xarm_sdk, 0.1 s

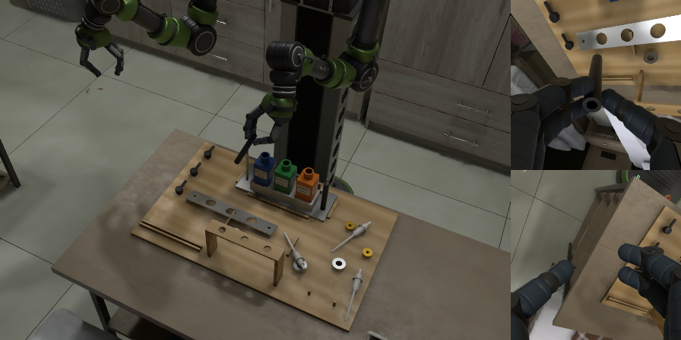R 479 -410 323, -8 12 -99, -56 82 14, 40, tips 0 -29 145, 12 28 147, -12 28 146. L 479 65 274, 31 -42 -85, 40 87 -29, 5, tips 0 12 145, 12 -10 145, -12 -11 146. Base. Camera 1435 557 1298, -61 -31 -73, -46 89 1
right.set_servo_cartesian([478.6, -410.2, 322.6, 171.9, 0.0, -145.5])
right.set_gripper_position(268)
right.move_thumb(0.0, -28.9, 145.5)
right.move_index(11.5, 28.3, 146.9)
right.move_middle(-11.5, 27.6, 146.2)
left.set_servo_cartesian([479.0, 65.0, 274.3, -161.4, 25.9, 163.4])
left.set_gripper_position(37)
left.move_thumb(0.0, 12.0, 144.8)
left.move_index(11.5, -10.4, 144.8)
left.move_middle(-11.5, -10.7, 146.4)
base.move(0.0, 0.0, 0.0)

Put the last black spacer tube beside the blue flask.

right.set_servo_cartesian([478.4, -410.1, 322.7, 171.9, 0.0, -145.5])
right.set_gripper_position(266)
right.move_thumb(0.0, -28.3, 145.3)
right.move_index(11.5, 28.2, 146.9)
right.move_middle(-11.5, 27.1, 146.1)
left.set_servo_cartesian([454.6, 30.4, 281.6, -174.1, 15.8, 135.2])
left.set_gripper_position(0)
left.move_thumb(0.0, 8.1, 143.2)
left.move_index(11.5, -7.0, 143.4)
left.move_middle(-11.5, -7.8, 146.1)
